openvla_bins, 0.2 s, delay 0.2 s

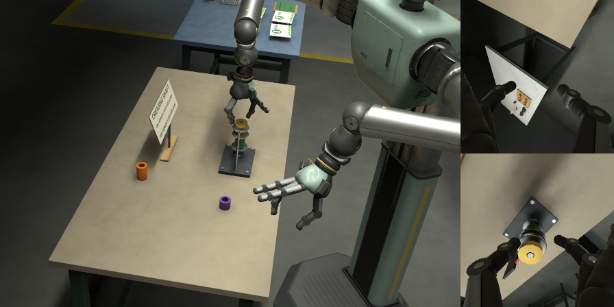R 36 -126 1981, -6 81 59, 80 -31 51, 52, tips 0 -36 145, 23 102 129, 0 34 146, -23 98 133. L 145 157 1435, -57 80 18, 80 48 36, 64, tips 0 41 144, 23 -102 129, 0 -41 147, -23 -102 129. Base. Camera 2065, 7 -81 -58

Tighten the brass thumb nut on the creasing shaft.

128 129 126 128 128 128 104 128 128 128 128 128 128 128 128 128 128 128 128 129 128 128 128 128 128 130 128 128 128 128 128 128 128 128 128 128 128 128 128 128 128
